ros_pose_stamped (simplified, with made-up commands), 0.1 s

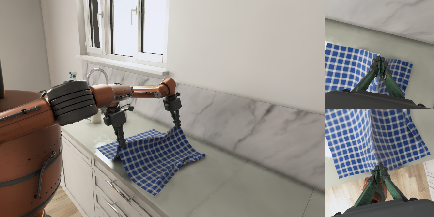R 464 139 1045, 17 14 -98, 69 -72 1, 3. L 756 417 1046, 29 19 -94, 65 -75 5, 2. Camera 644 -746 1524, 1 95 -31, 100 0 5
right_pose: {position: {x: 0.4640, y: 0.1387, z: 1.0453}, orientation: {x: -0.922, y: -0.370, z: -0.105, w: 0.037}}
right_gripper: {position: 0.0026}
left_pose: {position: {x: 0.7562, y: 0.4172, z: 1.0460}, orientation: {x: -0.921, y: -0.348, z: -0.172, w: 0.040}}
left_gripper: {position: 0.0020}

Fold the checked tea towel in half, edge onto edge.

right_pose: {position: {x: 0.4671, y: 0.1373, z: 1.1059}, orientation: {x: -0.921, y: -0.374, z: -0.100, w: 0.036}}
right_gripper: {position: 0.0053}
left_pose: {position: {x: 0.7573, y: 0.4184, z: 1.1058}, orientation: {x: -0.915, y: -0.354, z: -0.191, w: 0.025}}
left_gripper: {position: 0.0010}
